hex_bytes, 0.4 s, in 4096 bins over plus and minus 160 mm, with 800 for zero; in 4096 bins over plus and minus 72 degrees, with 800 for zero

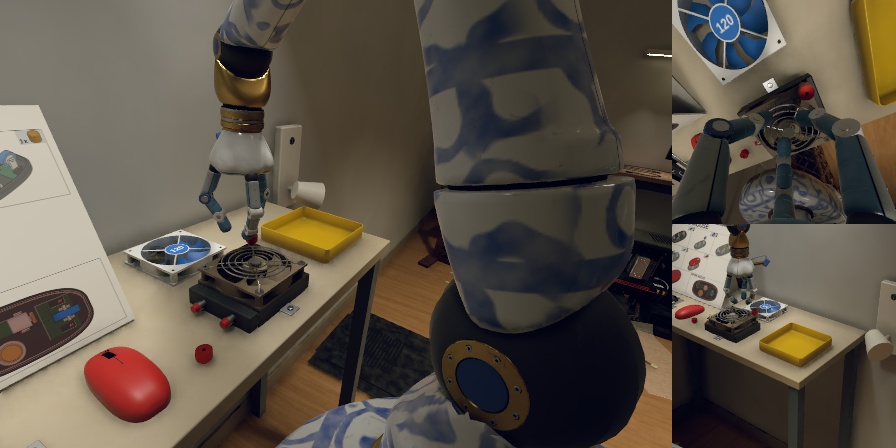R -124 234 517, 0 100 0, 100 0 6, 32, tips 0 -24 147, 21 12 146, -21 12 146. Base. Camera 342, 4 38 92, 99 -11 0

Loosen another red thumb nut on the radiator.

9CD8288487F37FCC09C74800800800800800800800800800800800800
